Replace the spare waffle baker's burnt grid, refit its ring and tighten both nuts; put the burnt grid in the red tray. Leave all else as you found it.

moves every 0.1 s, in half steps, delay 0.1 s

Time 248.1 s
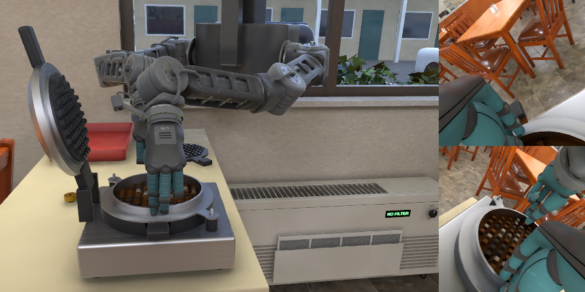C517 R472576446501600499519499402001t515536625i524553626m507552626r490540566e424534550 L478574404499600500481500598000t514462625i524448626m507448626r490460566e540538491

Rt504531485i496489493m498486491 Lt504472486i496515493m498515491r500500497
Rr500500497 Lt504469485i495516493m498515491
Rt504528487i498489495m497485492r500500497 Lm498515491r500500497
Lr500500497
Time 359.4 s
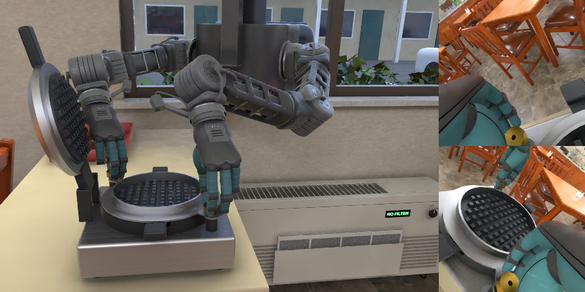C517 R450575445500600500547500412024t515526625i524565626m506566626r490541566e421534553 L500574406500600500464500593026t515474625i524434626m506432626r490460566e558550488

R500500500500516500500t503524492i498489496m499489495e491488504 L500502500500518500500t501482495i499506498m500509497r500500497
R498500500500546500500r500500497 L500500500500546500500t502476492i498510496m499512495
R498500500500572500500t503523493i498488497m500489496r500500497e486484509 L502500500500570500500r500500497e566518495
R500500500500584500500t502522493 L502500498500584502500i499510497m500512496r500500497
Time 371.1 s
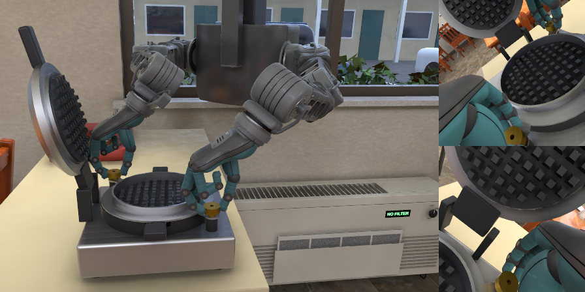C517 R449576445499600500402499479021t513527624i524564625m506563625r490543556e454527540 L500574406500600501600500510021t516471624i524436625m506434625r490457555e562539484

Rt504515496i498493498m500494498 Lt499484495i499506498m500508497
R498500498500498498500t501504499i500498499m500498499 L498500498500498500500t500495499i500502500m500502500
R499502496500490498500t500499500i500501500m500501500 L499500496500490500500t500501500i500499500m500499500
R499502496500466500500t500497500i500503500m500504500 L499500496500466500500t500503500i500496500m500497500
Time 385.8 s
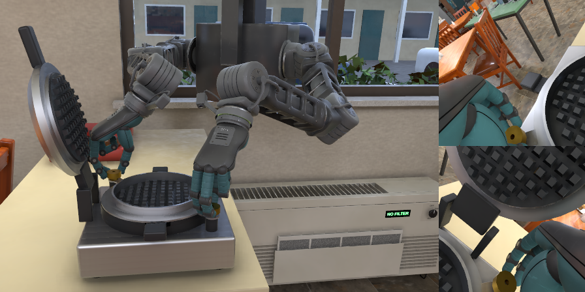C517 R449576446499600501404500473017t505529623i524564625m505558623r490543556e452528541 L500575406500600500538500593023t520472624i525435625m505433625r490457556e573554487

R503500495498428500500t507495500i500507500m501509501r500498505 L500498498500484500500
R505500497500414498500t510496501i500502500m501510502r500499505 L500498500500480500500i500498500m501500500
R502500498500404498500t510497501m501506502r500499506e408508541 L498498500500478500500i500499500m500501500
R502500500500398498500t505500501r500499505 L498500500500476500500i500499500
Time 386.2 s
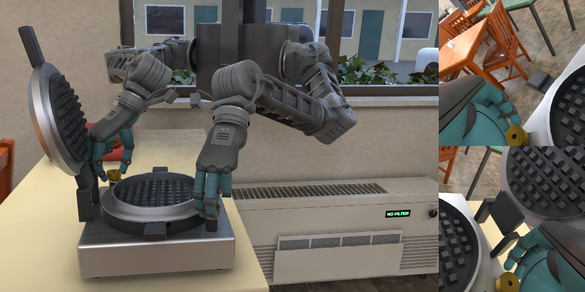C517 R449576445499600500432500427031t513523623i524570625m506569624r490541560e433531546 L500575406500600500526500597029t519475624i525432625m506431625r490457556e572554487

R502498500500398498500t501501501r500499505 L500500500500476500500t498500500i499499500r500502504
R502498500500404498500t499502500e458514528 L500500500500478500500t497500500m501500500r500503506
R502498500498408498500e472502519 L500498500500478500500i499499500m501499500r500502508
R500498500498412498500 L500498500500478500500
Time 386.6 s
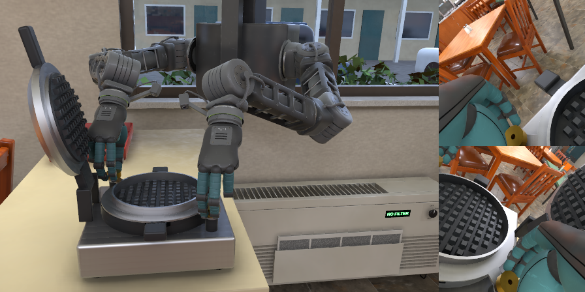C517 R450576445499600501504501400030t516524624i524569625m506570625r490540566e419533555 L500574406500600500507500600029t516475624i524431625m506431625r490460562e568554487

R500498498498416498500e509508496 L500500500500480500500r500500504
R502500498498430498500 L500500500500484500500
R502498498498462500500 Lt499500500
R502500500500488500500
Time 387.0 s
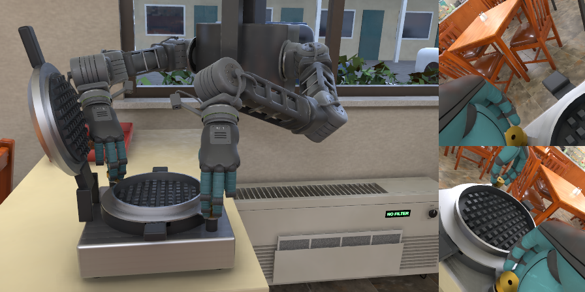C517 R450576445500600500548500412030t516524624i524569625m506570625r490540566e421534553 L500574406499600500496500600030t516475624i524431625m506431625r490460565e566553487

hold
R500500500
Rt499504500i500496500m500496500
hold
Rm500495500
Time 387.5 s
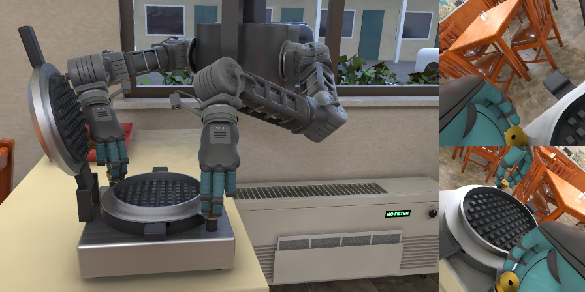C517 R450576445500600500550500413027t515525624i524567625m506568625r490540566e422534553 L500574406499600500496500600030t515475624i524431625m506431625r490460566e566553487

Rt500498500i500496500m500495500
Rt500502500i499500500m500499500
Rt501515496i499494498m500494497r500500498
Rt503528491i498490497m500490495r500500497
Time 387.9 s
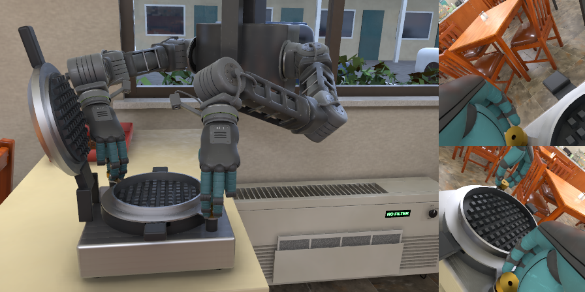C517 R450576445500600500550500413025t515525624i524565625m506565626r490540566e422534553 L500574406500600500496500600030t515475624i524431625m506431625r490460566e566553487

Rt504533487i498486495m499486493
R500498498500512500500t503531488m499486494r500500497
R500498498500542500500i498485495r500500497
R498500500500568500500
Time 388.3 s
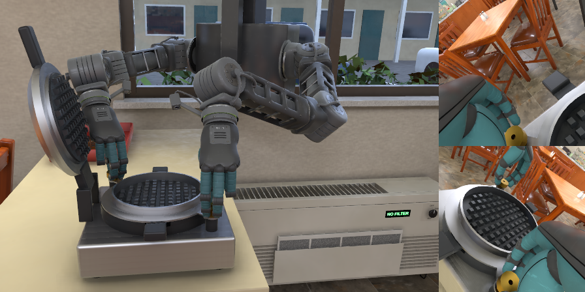C517 R450576445500600501544501410021t514528624i524564625m506564624r490541562e420534554 L500574406499600500496500600030t515475624i524431625m506431625r490460566e566553487

R498500500500584500500t506531488m500485494r500500497e491500506
R496500499500590500500
R494500499498578500500t513530488i496488496m499483493r500501497
R496498499498542502500t516530489m499484493
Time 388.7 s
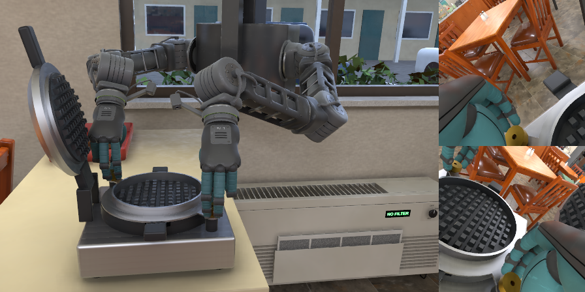C517 R450576445500600500486500401018t506530623i525563625m506564625r490541559e420533554 L500574406500600500496500600030t515475624i524431625m506431625r490460566e566553487

Rt517529489i496485495r500501498
Rt517529489i497483494m500490495r500501499
hold
R504498499501500496500t509516495i498490497m500495498 Lt500510500i500490500m500490500
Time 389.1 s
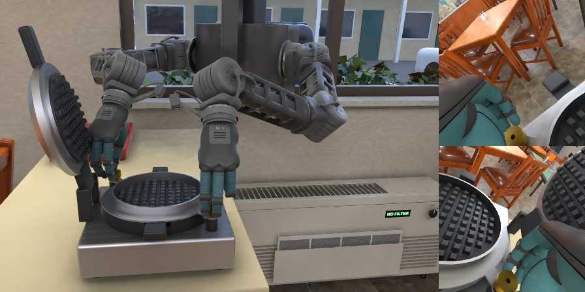C517 R449576445498600500475499403016t508531623i524565625m505560623r490542557e420533553 L500574406499600500496500600030t515475624i524431625m506431625r490460566e566553487

R504498499501498496500t500502500i499499500m500499500 L500494500
R505500497501488496500t499498500i499502500m500502500r500499501 L500488498
R505500497501466496500t500496500i499504500m500504500 L500482498
R504500499500448498500t502491500i500509500m500510501r500499502 L505474503
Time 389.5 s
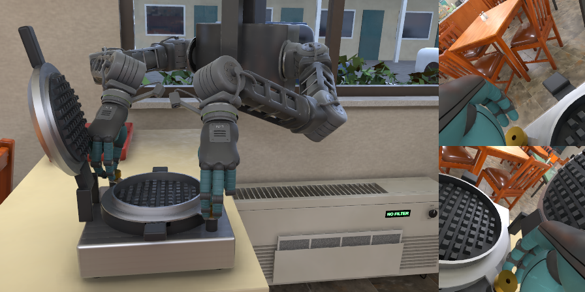C517 R449576445499600500479499402019t507529623i524566626m505561624r490542557e420533554 L500573406499600500496500600048t515484624i524422625m506421625r490460566e566553487

R504500501500440500500t506491501i500508500m501512501r500499505 L512462513
R500498500500448500500t507493501i500504500m501509501r500499506 L518450524
R498494500500472498500t505498501m501503501r500499506 L521442539
R500490500i500499500r500500504 L517442548500500498500
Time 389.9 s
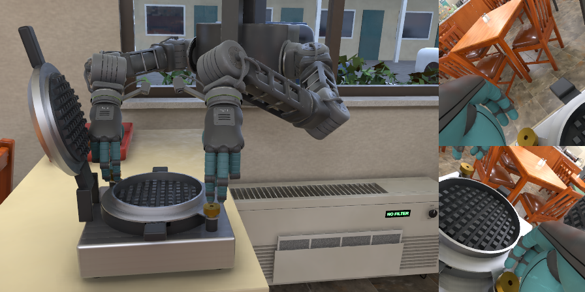C517 R450575445500600500520500402039t513520624i524574626m506574625r490540562e419535555 L502564410499600500496500600050t515485624i524421625m506421625r490460566e569551486

R502484502t501501500 L513450547
R505472505 L510460543
R512460513r500500501 L507470534
R522448523 L504482523e511494498
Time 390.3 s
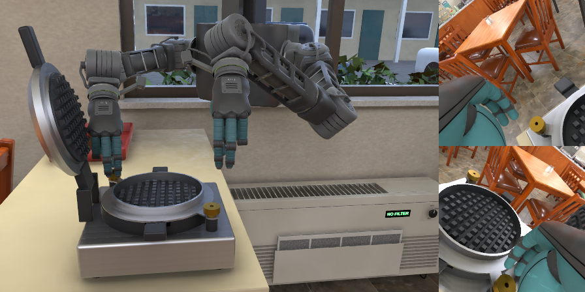C517 R450571446500600500521500402038t514520624i524574626m506573626r490540565e418533555 L505554419500600500496500600050t515485624i524421625m506421625r490460566e572551486

R528438534 L502492513
R532436543e478468516 Le502496498
R530444545
R525456540
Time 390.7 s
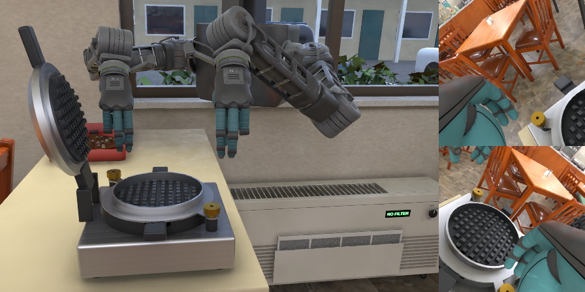C517 R456558453500600500520500402038t514520624i524574626m506573626r490540566e414527558 L506552421500600500496500600050t515485624i524421625m506421625r490460566e573550486

R518466530
R514478519
R506490509
hold
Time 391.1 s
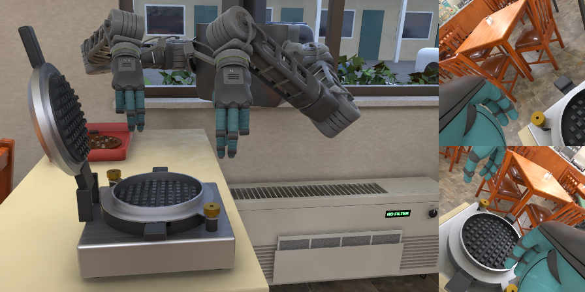C517 R460552459500600500520500402038t514520624i524574626m506573626r490540566e412526560 L506552421500600500496500600050t515485624i524421625m506421625r490460566e573550486

hold
hold
hold
hold
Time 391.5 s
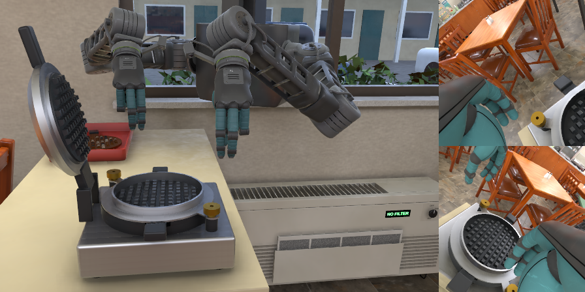C517 R460552459500600500520500402038t514520624i524574626m506573626r490540566e412526560 L506552421500600500496500600050t515485624i524421625m506421625r490460566e573550486

hold
hold
hold
hold
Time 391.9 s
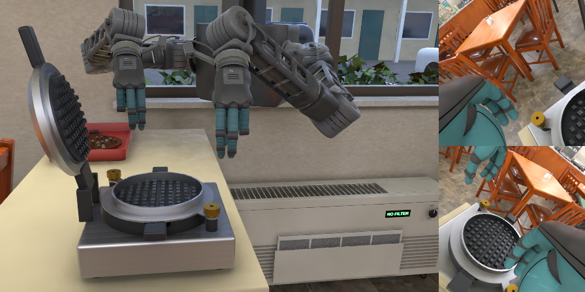C517 R460552459500600500520500402038t514520624i524574626m506573626r490540566e412526560 L506552421500600500496500600050t515485624i524421625m506421625r490460566e573550486

done
